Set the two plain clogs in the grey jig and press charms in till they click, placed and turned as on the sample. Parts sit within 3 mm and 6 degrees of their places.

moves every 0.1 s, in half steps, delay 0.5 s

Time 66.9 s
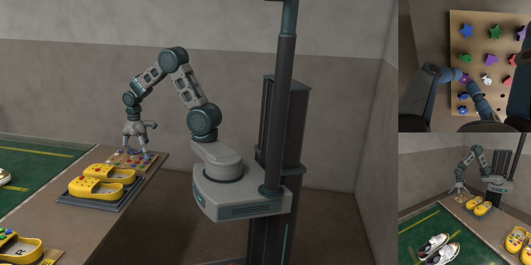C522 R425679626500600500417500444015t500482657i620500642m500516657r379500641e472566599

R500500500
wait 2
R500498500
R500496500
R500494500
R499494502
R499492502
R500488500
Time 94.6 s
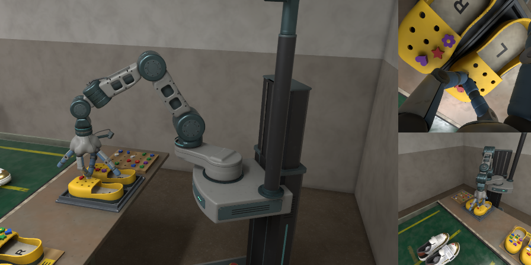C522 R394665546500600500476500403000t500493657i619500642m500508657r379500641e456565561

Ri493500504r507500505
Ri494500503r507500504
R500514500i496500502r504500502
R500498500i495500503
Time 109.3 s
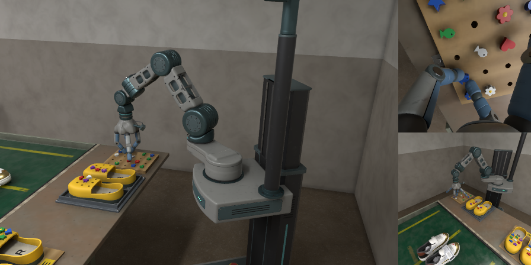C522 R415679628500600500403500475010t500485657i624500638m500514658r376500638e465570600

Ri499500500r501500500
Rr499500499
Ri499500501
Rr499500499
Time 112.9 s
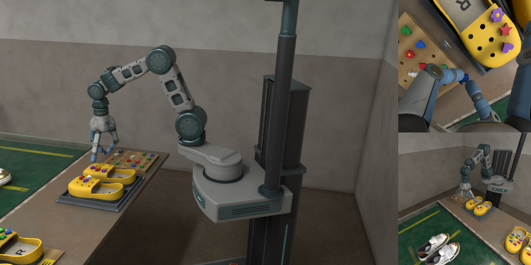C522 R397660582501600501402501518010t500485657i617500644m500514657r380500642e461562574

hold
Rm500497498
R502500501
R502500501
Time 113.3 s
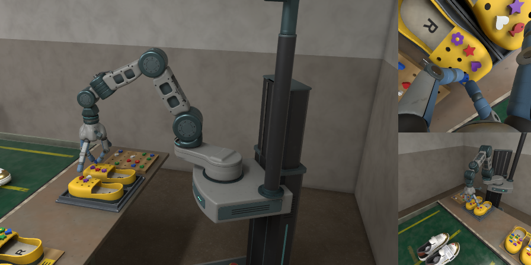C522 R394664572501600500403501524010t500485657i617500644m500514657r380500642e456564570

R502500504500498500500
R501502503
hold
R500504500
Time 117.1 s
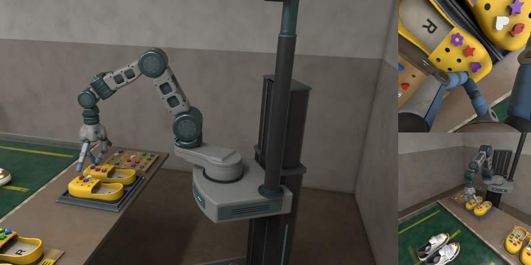C522 R394664572500600500403500524000t500493658i624500638m500510658r376500638e456564570

Ri493500505r507500505
Ri493500505r507500505
Ri493500505r507500505
Ri493500504r507500505
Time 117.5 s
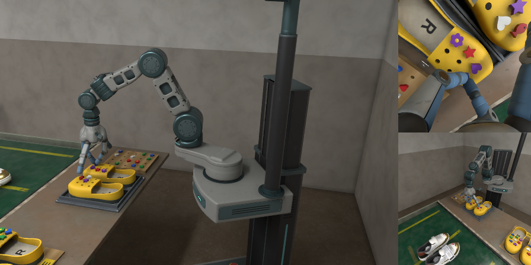C522 R394665572500600500403500524000t500494657i619500642m500509658r381500642e456564570

R497516501i493500504r507500504
R497496501i492500504r504500502
R501482520t500506496i497500502m500489494r500500499
R509472556500504500500t500497498i508500495m500498497r490500494
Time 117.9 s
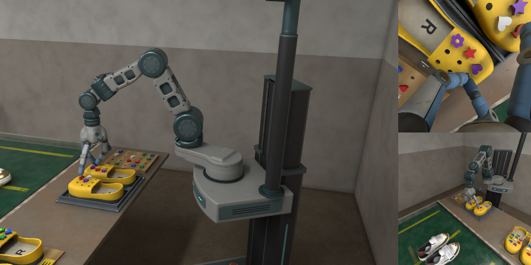C522 R394666572500600500403500524000t500495657i610500648m500509657r390500649e456564570

R520476594500510500500t500487500i518500489m500509500r486500490
R524490621500514500500t500485501i515500490m500513501r486500490
R527500632500516500500i513500490r490500492
R529502636500516500500i509500493r493500494
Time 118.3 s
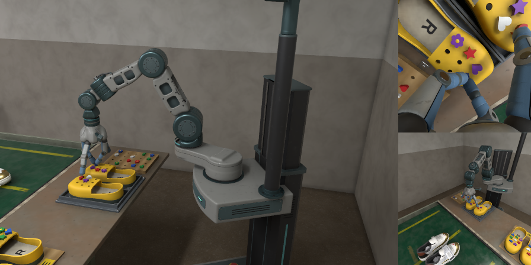C522 R394665572501600500403501524000t500495657i603500653m500509657r397500653e456564570

R528502637502516501500t500498500r494500495
R526502636502516501500
R523522615501514498500
R518558583501510498500e487532556
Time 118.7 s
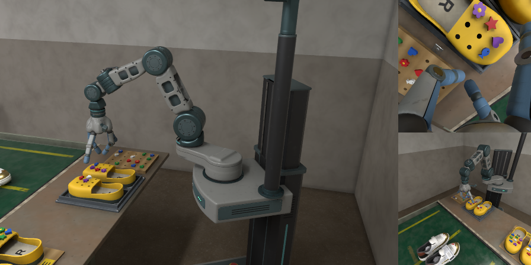C522 R397661590500600500404501529011t500485657i615500645m500515657r384500645e460563577

R508574546502506501500
R504562519
R502540501
hold
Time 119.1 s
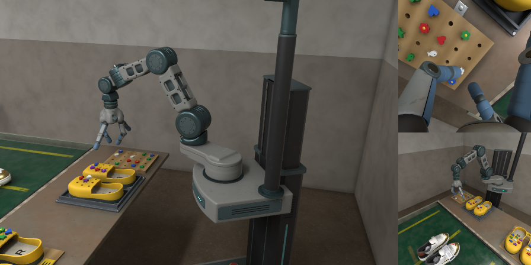C522 R403661619500600499409500540024t500479658i624500638m500522658r377500639e462566590

hold
hold
R498500499
R498504499
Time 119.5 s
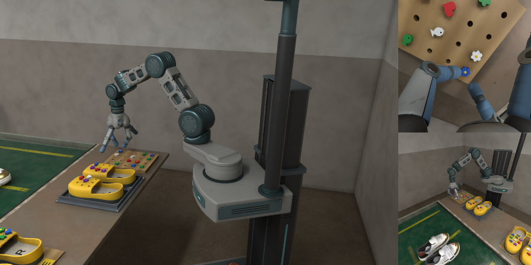C522 R406674631500600499411501545024t500479658i624500638m500522658r376500638e459572599

R498512499
R498516499
R500516500
R500512500
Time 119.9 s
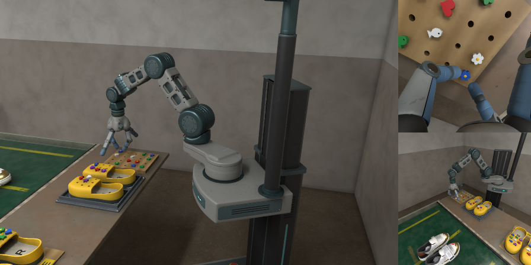C522 R406676631500600500411500545024t500479658i624500638m500522658r376500638e458572600

hold
hold
Rt500505500m500495500
hold
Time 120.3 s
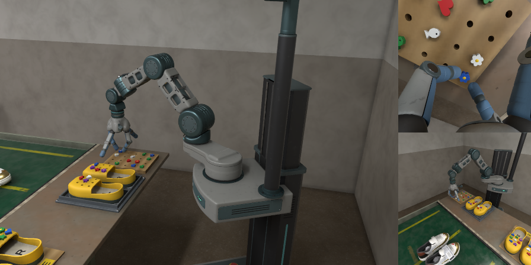C522 R405678630500600500411500545024t500479658i624500638m500522658r376500638e457574600

Rt500505500m500494500
Rt500505500m500494500
Rt500502499m500497498
Ri498500502r502500501
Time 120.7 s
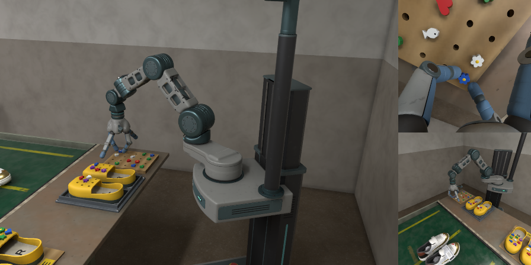C522 R405679630500600500411500545023t500479658i624500638m500521658r376500638e457574600

Ri497500503r502500502
R501502498r503500503
R500500500i498500502m500497499r505500504
Rr503500503
hold
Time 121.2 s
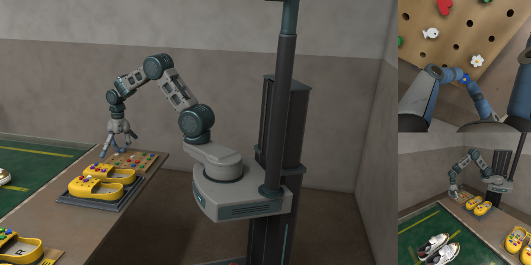C522 R405679630500600500411500545015t500483658i624500638m500517659r376500638e457573600

Rr502500501
Rr500500499
hold
R501498498r501500501
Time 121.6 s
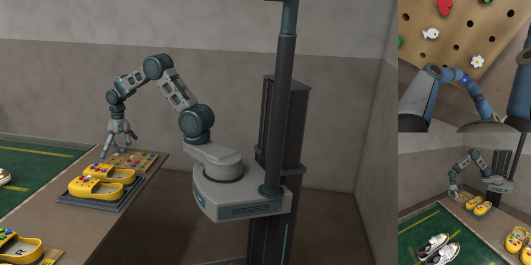C522 R405679630500600500411500545015t500483657i621500641m500518657r379500641e457574600

hold
R501496498r501500501
R500494500r501500501
R500490500
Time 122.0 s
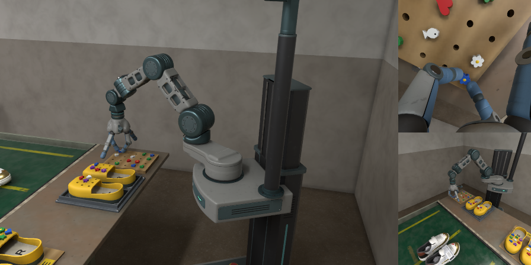C522 R405679630500600500411500545015t500483657i621500641m500518657r382500643e457574600

R500488500
R500472500
R499452497
R495426478500502500500
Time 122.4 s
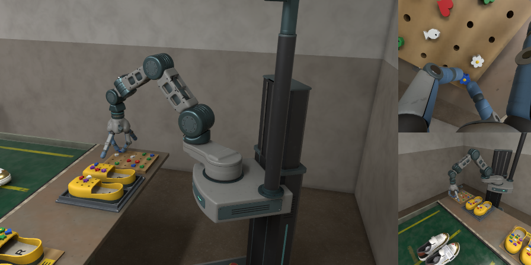C522 R406678630500600500411500545016t500483657i621500641m500518657r383500644e457573600

R488416452500506500500
R479440410500508500500
R473478380499510497500
R468498365499512497500
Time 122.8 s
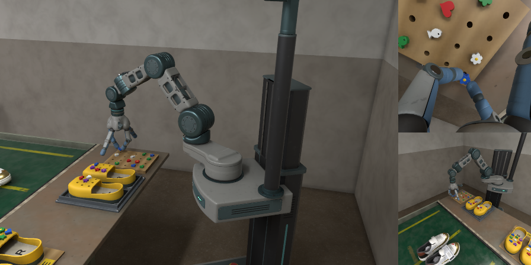C522 R405674630500600500411500545016t500483657i621500641m500518657r383500644e458572599

R469500363500512500500
R472500363500514500500
R472500363498514499500e485496443
R469500363498512499500
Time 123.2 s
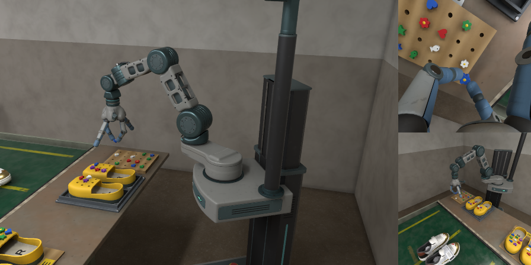C522 R402660613500600500413500550016t500483657i621500641m500518657r383500644e462565587

R471500364499512502500
R470500362499512502500
R471500364500512500500
R471500372498512499500
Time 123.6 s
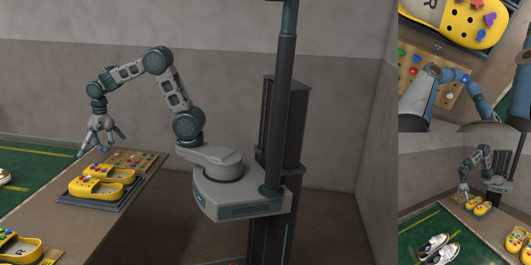C522 R395660584501600500419500559016t500483657i621500641m500518657r383500644e459563573

R473504383498508499500
R483518423499504502500
R492528464499502502500
R498520492
